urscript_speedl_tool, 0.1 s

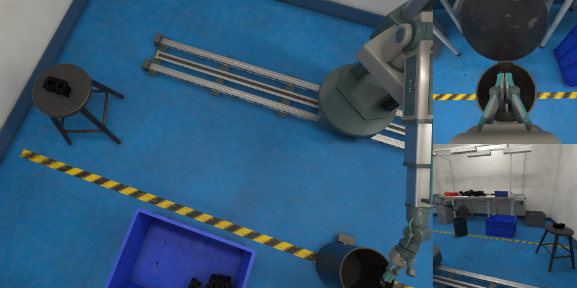R 676 1297 -202, -25 61 -75, -95 0 31, 2. Base. Camera 1807, -1 97 26, 100 1 0

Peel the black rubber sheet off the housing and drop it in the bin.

speedl(in_tool([-0.167, 0.000, 0.160, 0.00, 0.00, 0.00]), a=5)
rq_move(255)
set_base([0.000, 0.000, 0.00])
